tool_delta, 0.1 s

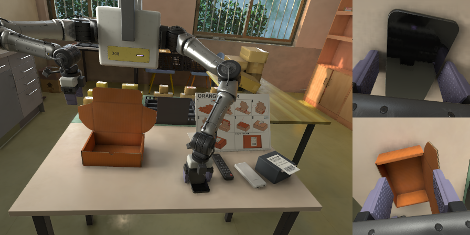R -387 368 826, -1 99 10, -6 -10 99, 60. L 144 623 686, 0 100 0, 98 0 17, 88. Base. Camera 1436, 4 45 89, 100 -9 0

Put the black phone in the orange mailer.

R499499500500500500500 L499501499500500500474 B500500500
